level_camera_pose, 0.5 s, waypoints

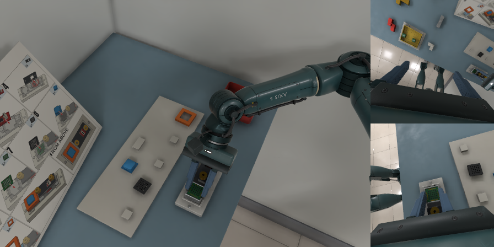R 54 697 336, -25 83 -50, -89 0 45, 31. L -118 411 -1, 0 100 0, 22 0 98, 110. Base. Camera 739, 3 80 60, 100 -4 0
R514674334475583450411500545031 L471603250500600500522500598110 B500500500

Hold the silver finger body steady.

R514675334475583450411500545026
